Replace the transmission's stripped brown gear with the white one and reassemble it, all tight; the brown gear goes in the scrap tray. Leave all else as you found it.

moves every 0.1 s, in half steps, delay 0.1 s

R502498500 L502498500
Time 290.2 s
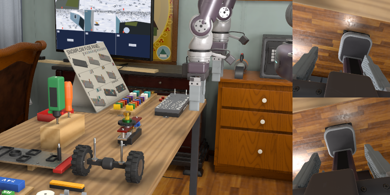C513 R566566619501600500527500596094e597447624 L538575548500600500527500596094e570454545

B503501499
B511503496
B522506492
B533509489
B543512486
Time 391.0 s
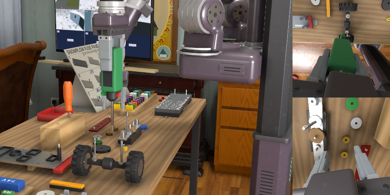C513 R475590603499600500400499501053e514479617 L479541504500600500542500591046e520436536

R570492465
R555532474
R532562485
R512578495 L500496502
R502576500
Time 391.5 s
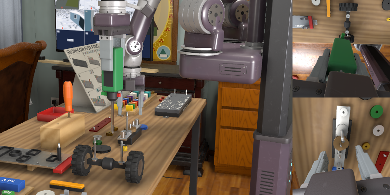C513 R489596596500600500400500501059e520476610 L479541504500600500542500591046e520436536

R501568502
R503542503
hold
hold
R502498500
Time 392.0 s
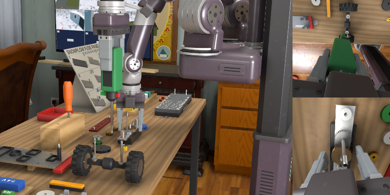C513 R489609596500600500400500501059e516488608 L479541504500600500542500591046e520436536

R502500500500500500460
R502498500500500500460
R501498502500500500460
R501498502500500500490
R502498500500500500490
R502484500500500502490
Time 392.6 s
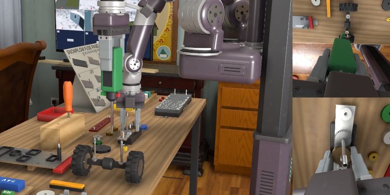C513 R489609596500600500400500501039e516488608 L479541504500600500542500591046e520436536

R502466500
R502452500
R502442500
R501426502
R501412504
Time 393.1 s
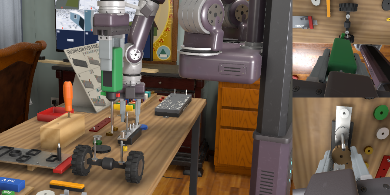C513 R489599596499600500400499501039e519480609 L479541504500600500542500591046e520436536

R483430527
R458464556
R439492574
R433506583
R433510585
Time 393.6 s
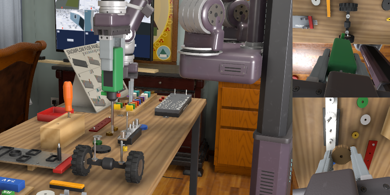C513 R481585606500600500400500501039e519471618 L479541504499600500542500591046e520436536

R433510583
R435512583
R435512583
R433512583
R434512581
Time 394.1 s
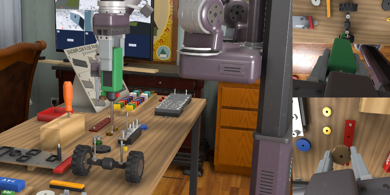C513 R462588628501600499400501501039e509480632 L479541504500600500542500591046e520436536

R444510571
R456508557
R476504533
R493500513
R501498502
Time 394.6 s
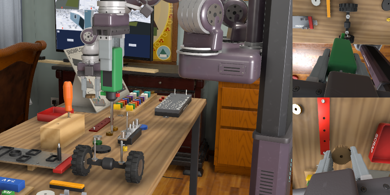C513 R448591645500600500400500501039e504492642 L479541504500600500542500591046e520436536

hold
hold
R503500503
R505498505 B500501502
R508498508 B501501503
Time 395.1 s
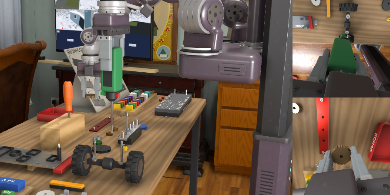C513 R448591645500600500400500501039e504492642 L479541504500600500542500591046e520436535

R512498511500502500500 B502502504
R513498515 B502503506
R512498517500504500500 B502504507
R516498518 B502504508
R519498523500504500500 B502504509
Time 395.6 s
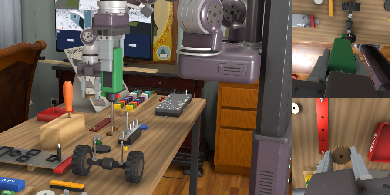C513 R448591645500600500400500501039e503491642 L479541501500600500540500592046e519436534

R520496527500504500500 B502505510
R524498530500504500500 B503505512
R524498530500506500500 B504506513
R525500533500506498500 B504507514
R527498535500506498500 B504507515
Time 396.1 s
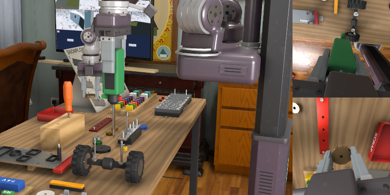C513 R448591646500600500400500501039e500487641 L480541495500600500536500593046e519436530

R530498538500506500500 B504507516
R533498543500506500500 B505508517
R535498545502508500500 B505509518
R535498545502508500500 B505509519
R535498545500508500500 B505509520
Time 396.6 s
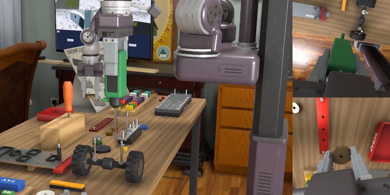C513 R448591646500600500400500501039e495483640 L482541486500600500530500596046e519436523

R538498548500508500500 B505509520
R540498550500508498500 B506510521
R539498552500508500500 B506510522
R539498554500508500500 B506511522
R541498555500510498500 B506511522
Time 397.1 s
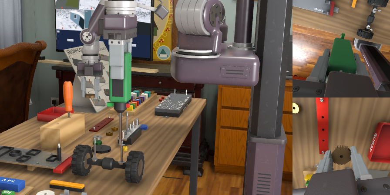C513 R448591645500600500400500501039e490478639 L486541476500600500522500598046e519436515

R542498555502510499500 B506511523
R542500555502508500500 B506511524
R544498556500510500500 B506511524
R544498556500510500500 B506511524
R544498558500510500500 B506511524
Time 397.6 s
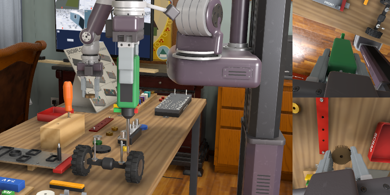C513 R448591645500600500400500501039e485475637 L491541464500600500513500599046e520436507

R542498559500510500500 B507512524
R544500558502510499500 B507512524
R542500555502510499500 B506511524
R542498555500508500500 B506511524
R544498558500508500500 B507511524
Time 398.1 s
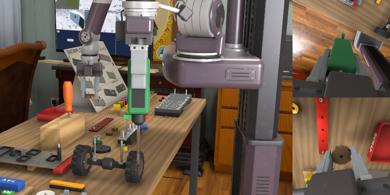C513 R448591645500600500400500501039e480473635 L497541452500600500503500600046e522436498

R544498558502510500500 B506511523
R541500555502510499500 B506511523
R541498553500508498500 B506511523
R540498550500508500500 B506510522
R540498550500510500500 B506510521
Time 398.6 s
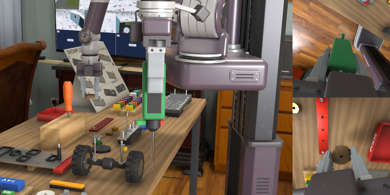C513 R448591645500600500400500500039e475471632 L505541441500600500493500600046e526436488

R539498552500510500500 B506510521
R536500549502508500500 B505510521
R535500545502508499500 B505509520
R535498543500508498500 B505509519
R533498543500506500500 B505509518
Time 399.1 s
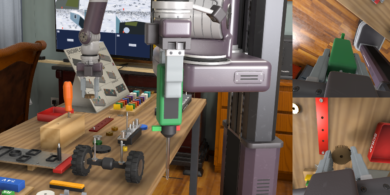C513 R448591645500600500400500501039e473470631 L511541433500600500486500599046e528436482

R530498540502506500500 B505508517
R528498537502506500500 B504507516
R526498537500506500500 B504507515
R525498535500506500500 B504507514
R524500530500504498500 B503506513
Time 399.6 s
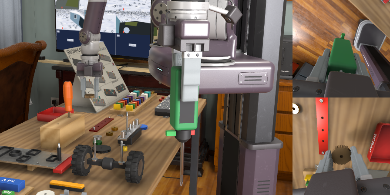C513 R447591645500600500400500501039e471470629 L517541427500600500480500598046e531436476

R522500528500504498500 B503505512
R519498525500504500500 B503505510
R515498522500504500500 B503505509
R514498520500504500500 B502504508
R513498515 B502503507
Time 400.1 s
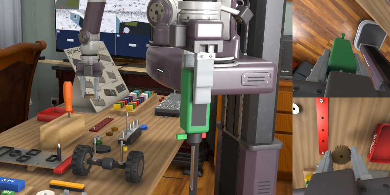C513 R447591645500600500400500500039e470470627 L521541422500600500476500597046e533436472

R511500513502502500500 B501502506
R510500511 B501502505
R506498508500502500500
R503498505 B501501501
hold
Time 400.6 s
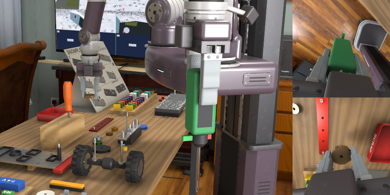C513 R447591645500600500400500500039e470470626 L523541421500600500474500597046e534436471

hold
hold
hold
R480504508500492500500
R455510516500482500500
R433516523500472500500
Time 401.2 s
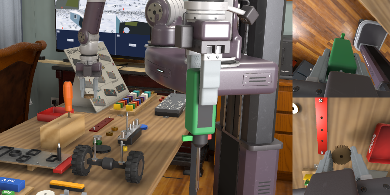C513 R445591645500600500400500498039e468471626 L523541421500600500474500597046e534436471

R417518530500466502500
R412520533500464502500
R412520533501464502500
R417518530501464502500
R426518526501466502500
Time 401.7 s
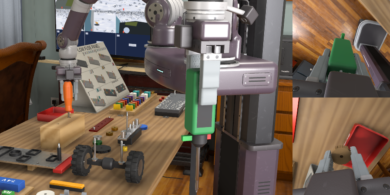C513 R423597653501600500406501467039e458485628 L523541421500600500474500597046e534436470

R446524518501476502500
R466526513500488502500
R484514507
R498502501
R502498500501500502500
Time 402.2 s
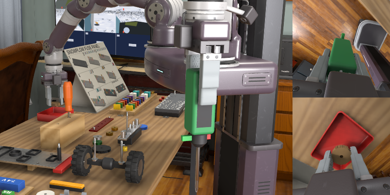C513 R410603658501600499413500450039e453499630 L522541421500600500474500597046e534436471

hold
hold
hold
hold
R508514494
R511532490
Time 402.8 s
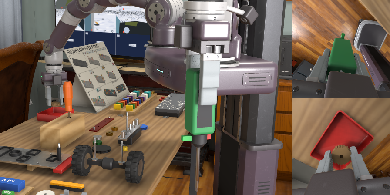C513 R411604658500600500413500450039e453499629 L523541421500600500474500597046e534436471

R508542494500500500500
R502544499
R502536500
R502522500
R502510499
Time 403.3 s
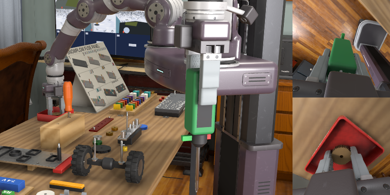C513 R411614657500600500413500450039e452507630 L522541421500600500474500597046e534436471

hold
hold
hold
R500498500500500500514
hold
R502498500
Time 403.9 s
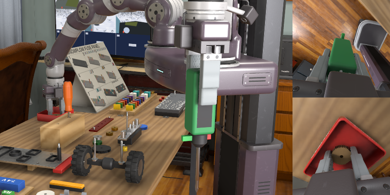C513 R411615656500600500413500450052e452509630 L523541421500600500474500597046e534436471

hold
R502492500
R502470500
R502444500
R502418499
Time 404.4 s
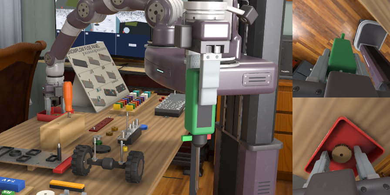C513 R411611657500600500413500450053e452503629 L522541421500600500474500597046e534436471

R502404490
R500426455
R497462417
R495484400
R494494394
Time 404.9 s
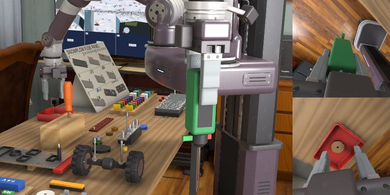C513 R411594647500600500413500450053e453487623 L523541421500600499474500597046e534436471

R495498392
R495500392498500500503
R495500392
R497500392
R498498393
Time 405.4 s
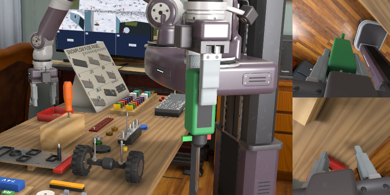C513 R408594615500600501413500450056e449480603 L523541421500600500474500597046e534436471

R505500392
R509498393
R517500393
R523500394
R527500395
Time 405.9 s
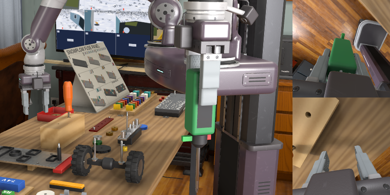C513 R409594588500600501413500450056e448478588 L523541421500600500474500597046e534436471

R529498396
R529500396
R529500396
R531500396
R530500398
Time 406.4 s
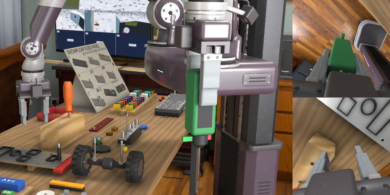C513 R416594560500600501413500450056e452477569 L523541420500600500474500597046e534436471

R528500398496500499500
R529500396
R529498396
R528498398
R528500398
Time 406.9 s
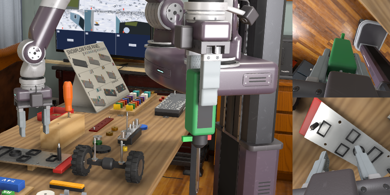C513 R424593528500600500413500450056e459480548 L523541420500600500474500597046e534436471

R530500398
R532500399
R536498400
R540498400
R545500406
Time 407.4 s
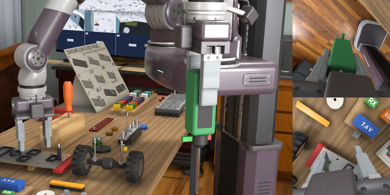C513 R432593500500600500413500450056e466486533 L523541420500600500474500597046e534436471

R549502415
R537514439
R523524464
R510518484
hold
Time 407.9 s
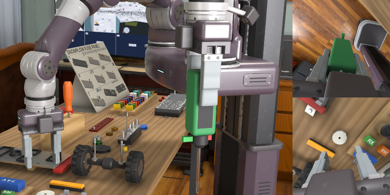C513 R441597483500600500413500450056e471493525 L523541420500600500474500597046e534436471

hold
hold
R508524502
R510550502
R506564501
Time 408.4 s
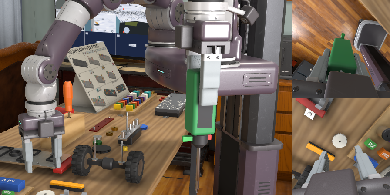C513 R442600482500600500413500450056e471496525 L523541420500600500474500597046e534436471

R503566503
R501556502
R501540502
R501522502
hold
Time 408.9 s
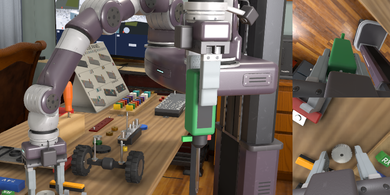C513 R442616482500600500413500450056e471510524 L523541420500600500474500597046e534436471

hold
R500498502500500500460
R500498502500500500460
R501498502500500500460
R501498502498500500490
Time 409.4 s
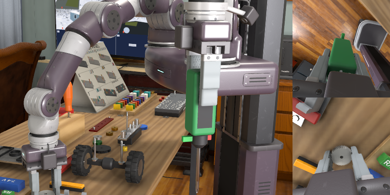C513 R442617482500600500413500450040e471511523 L523541420500600500474500597046e534436471

R501496502498500500490
R501480502500500500490
R501458504
R504436507
R512424511
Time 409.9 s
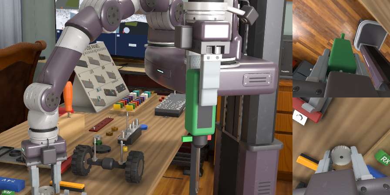C513 R442612482500600500413500450040e471507524 L523541420500600500474500597046e534436471

R517420516
R520424521
R520440521
R515458516
R508478510
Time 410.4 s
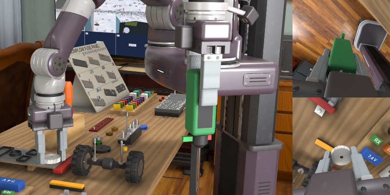C513 R446593486500600499413500450040e474486527 L523541420500600500474500597046e534436471

hold
hold
hold
B498497494
B495492483
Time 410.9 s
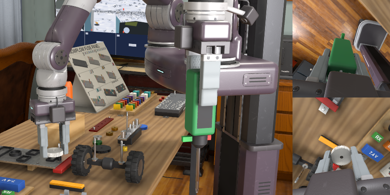C513 R447591487501600500413501450040e474484528 L523541420500600500474500597046e534436471

B492487471
B489482460
B486478450
B483474441
B481471435
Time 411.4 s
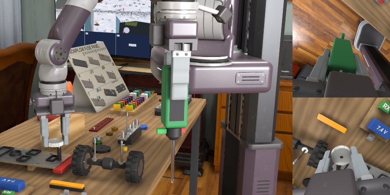C513 R443591508501600500408501462040e476484545 L510541433500600500486500599046e528436482

B479470430
R503496503500500502500 B478468427
B478467425
R504498501 B478468426
B479469428
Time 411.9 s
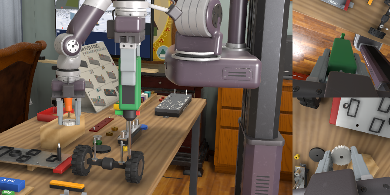C513 R446590555500600500401500488040e487483582 L490541464500600500514500599046e520436506

B481471433
B483474440
B485477448
B488481458
B491486468
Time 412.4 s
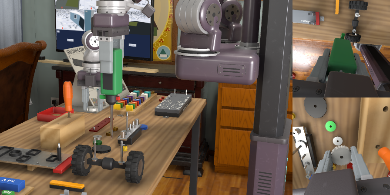C513 R459590596500600500401500513040e505484611 L479541497500600500538500593046e518436530

R500498500 B494491479
hold
hold
hold
hold
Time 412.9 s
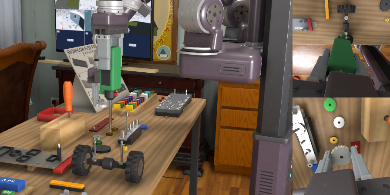C513 R464590606500600500402500520040e511484619 L477541506500600500544500590046e519436536

hold
hold
hold
hold
hold
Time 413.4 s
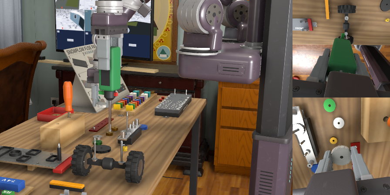C513 R464590606500600500402500519040e511484619 L477541506500600500544500590046e519436537

R524492493500496500500
R549484485500490500500
R576478473500484500500
R592478466500482500500
R592492466500482498500
